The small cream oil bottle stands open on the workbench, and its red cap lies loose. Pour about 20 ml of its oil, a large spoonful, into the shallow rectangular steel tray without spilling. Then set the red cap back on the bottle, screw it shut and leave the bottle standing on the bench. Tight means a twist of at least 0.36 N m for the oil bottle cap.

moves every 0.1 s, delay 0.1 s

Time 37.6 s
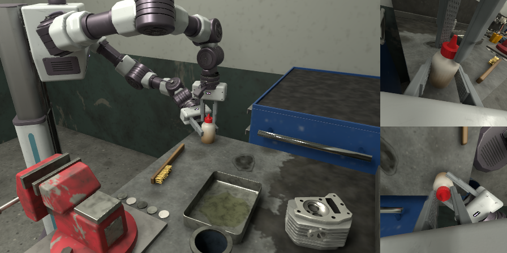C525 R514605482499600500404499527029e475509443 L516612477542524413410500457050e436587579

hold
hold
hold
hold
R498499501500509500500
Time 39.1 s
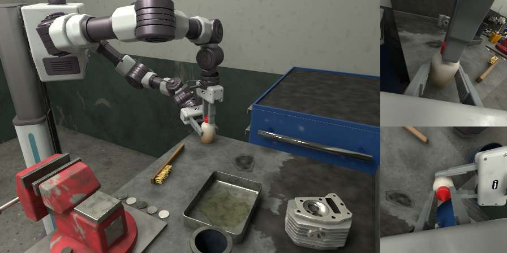C525 R514605482500600500459500591028e475513441 L516612478541524412409500458050e436587579

hold
R498501501500504500500
hold
hold
R499499501500500500500
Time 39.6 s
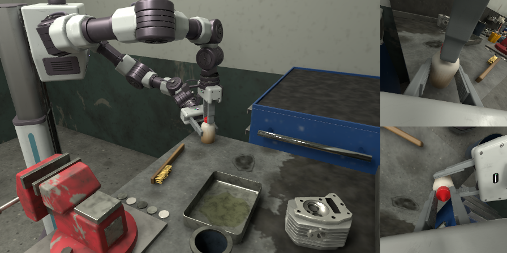C525 R514605482500600500469500595028e475514441 L516612478541524412409500458050e437587579

hold
hold
hold
R498499501500501500522 L500499500500499500528
hold
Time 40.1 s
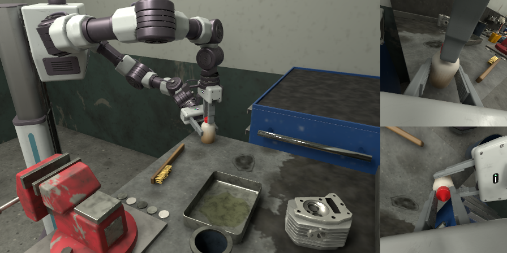C525 R514605482500600500468500595028e475514441 L516612478541524412409500458050e437587579

hold
L498498501
hold
hold
R499498500
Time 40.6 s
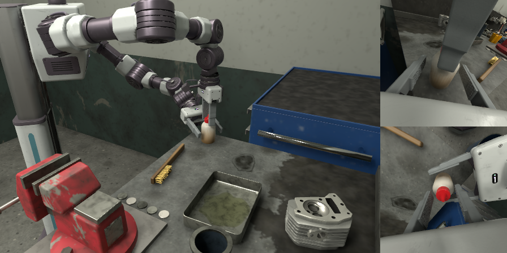C525 R514605482500600500469500595050e475514441 L516612477542524412410500457078e436587579

R499489500500501500500e500490504 L495496508
R498476501e497477504 L491493516
R498461502e495466507 L486489527
R498451502e492460508 L483486533
R498453501e492464508 L482485536
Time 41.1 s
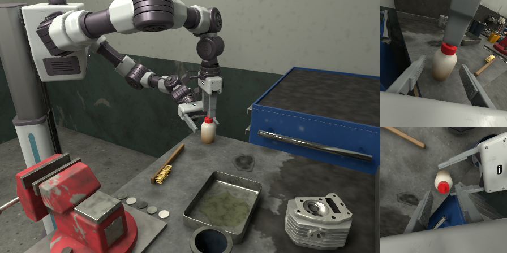C525 R514594482500600500470500595050e474506442 L513609485542524413410500457078e434589585

R498462500e493472508 L483486533
R498478499e496484506 L485489528
R499490500 L489490522
L493493514
hold
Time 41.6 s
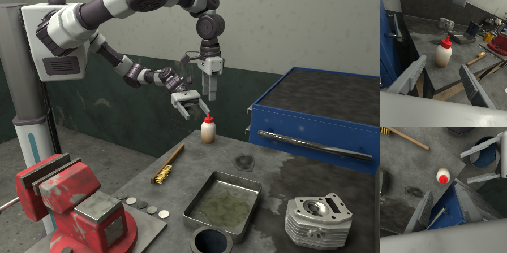C525 R514581482500600500470500595050e470494443 L506604499542524413410500457078e428592600

hold
hold
hold
hold
hold
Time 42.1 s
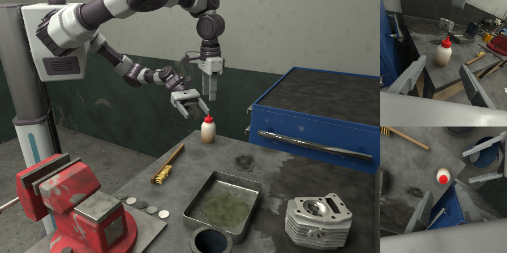C525 R514581482500600500470500595050e470494443 L506603499542524412410500457078e428592602

hold
hold
hold
hold
hold
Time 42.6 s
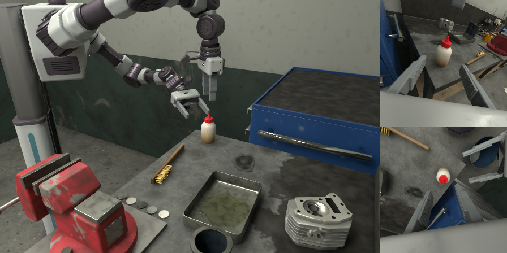C525 R514581482500600500470500595050e470494443 L506603499542524412410500457078e428592602

hold
hold
hold
hold
hold
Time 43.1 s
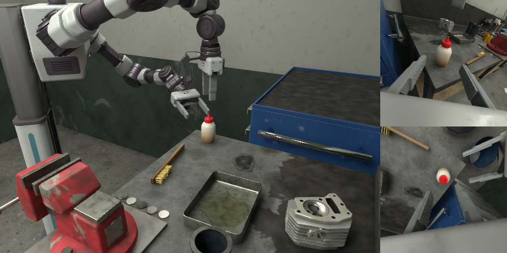C525 R514581482500600500470500595050e470494443 L506603499542524412410500457078e428592602

hold
hold
hold
hold
hold
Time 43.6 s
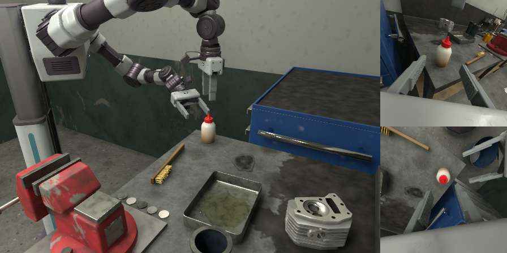C525 R514581482500600500470500595050e470494443 L506603499542524412410500457078e428592602

done
